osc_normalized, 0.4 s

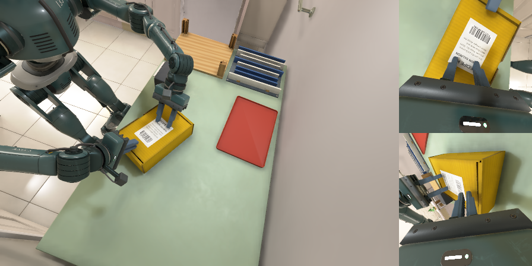R 569 -208 959, 11 74 -66, -11 -65 -75, 6. L 606 -77 950, -2 -50 -86, -100 5 -1, 36. Base. Camera 827 -418 1554, -13 51 -85, 90 43 12

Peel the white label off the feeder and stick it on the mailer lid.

[-0.138, -0.263, -0.027, -0.285, 0.101, -0.608, 0.85, -0.004, -0.003, 0.001, -0.001, 0.003, 0.046, 0.34, 0.000, 0.000, 0.000]
